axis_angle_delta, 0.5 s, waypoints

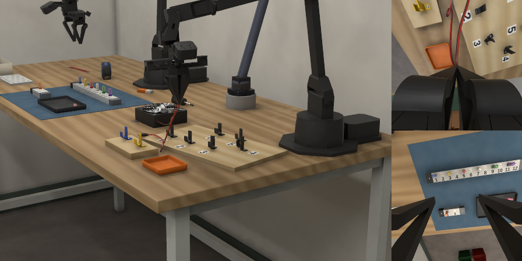R 395 -470 196, -4 0 -100, 3 100 0, 66. L 445 397 154, 0 15 -99, -98 20 3, 0. Camera 1175 1766 513, -47 -84 -27, -87 49 -1

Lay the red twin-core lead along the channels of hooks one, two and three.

right position: 0.0 0.0 0.0; rotation: -0.80 -0.30 0.53 0.1
left position: -0.1 1.4 -2.2; rotation: -0.14 -0.27 0.95 2.0
